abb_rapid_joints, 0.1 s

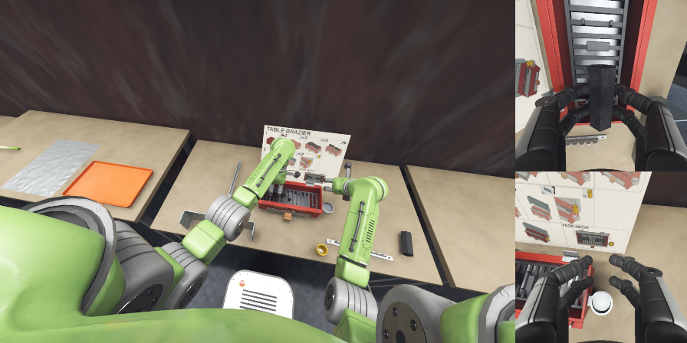R joints 12 -27 59 80 40 -92 98, 558 -245 161, 57 9 -81, 15 -99 0, 23, tips 18 -19 147, 18 20 147, -18 20 146, -18 -20 147. L joints -23 8 58 31 48 -128 69, 515 4 109, -10 0 -99, -99 -1 10, 30, tips 19 24 146, 18 -23 146, -18 -23 146, -18 23 146. Torso joints 799. Base. Camera 105 12 816, 57 11 -81, 18 -98 0
T_ROB_R: MoveAbsJ [11.8,-27.4,58.6,79.9,39.8,-92.5,98.1], vmax, fine, tool0;
T_ROB_R: g_MoveTo 23.1;
T_ROB_R: Set_thumb [18.2,-19.4,146.6];
T_ROB_R: Set_index [18.4,19.7,147.1];
T_ROB_R: Set_middle [-18.4,19.8,146.5];
T_ROB_R: Set_ring [-18.4,-20.0,146.9];
T_ROB_L: MoveAbsJ [-22.9,7.7,57.9,30.9,47.6,-127.5,69.0], vmax, fine, tool0;
T_ROB_L: g_MoveTo 30.3;
T_ROB_L: Set_thumb [18.8,23.5,146.0];
T_ROB_L: Set_index [18.4,-22.7,145.5];
T_ROB_L: Set_middle [-18.4,-22.9,145.7];
T_ROB_L: Set_ring [-18.4,23.4,145.7];
Set_torso [799.4];
Set_base [0.0,0.0,0.0];

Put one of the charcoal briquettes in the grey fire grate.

T_ROB_R: g_MoveTo 23.0;
T_ROB_R: Set_thumb [18.2,-19.8,146.6];
T_ROB_R: Set_index [18.4,20.2,147.1];
T_ROB_R: Set_middle [-18.4,20.5,146.4];
T_ROB_R: Set_ring [-18.4,-20.4,146.9];
T_ROB_L: MoveAbsJ [-22.9,8.1,55.2,31.4,45.7,-124.5,67.1], vmax, fine, tool0;
T_ROB_L: g_MoveTo 15.5;
T_ROB_L: Set_thumb [18.8,6.5,140.2];
T_ROB_L: Set_index [18.4,2.3,135.9];
T_ROB_L: Set_middle [-18.4,2.3,136.1];
T_ROB_L: Set_ring [-18.4,-2.1,135.9];
Set_base [0.0,0.2,0.0];
